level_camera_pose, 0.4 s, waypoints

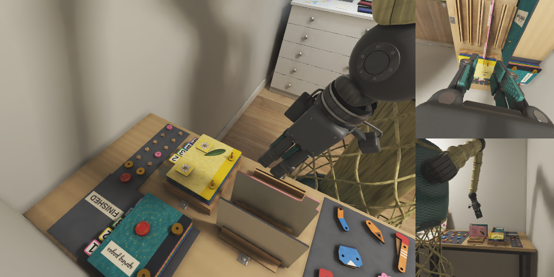R 145 326 265, -25 95 19, -64 -1 -77, 35. Base. Camera 1375, 2 72 69, 100 -3 0
R536581316475595519436499423035 B500500500

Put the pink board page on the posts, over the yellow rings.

R539580315472594518448501415035
